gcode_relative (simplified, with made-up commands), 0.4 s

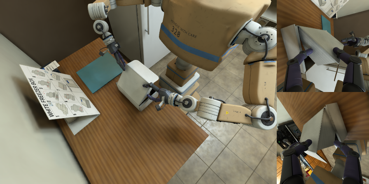R 422 -159 988, 5 66 -75, -48 -64 -60, 62, tips 0 -39 145, 0 39 147. L 429 48 970, 22 -88 -42, -5 -44 90, 57, tips 0 37 146, 0 -36 146. Base. Camera 634 281 1574, -25 -39 -89, -75 66 -8

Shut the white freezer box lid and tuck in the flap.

T1 G91 G1 X-3.6 Y4.3 Z13.5 A-3.8 B23.8 C-3.5 S61.9
T2 G91 G1 X0.0 Y0.0 Z0.0 A0.0 B0.0 C0.0 S55.6
T2 M100 (index) 0.0 -1.2 0.8
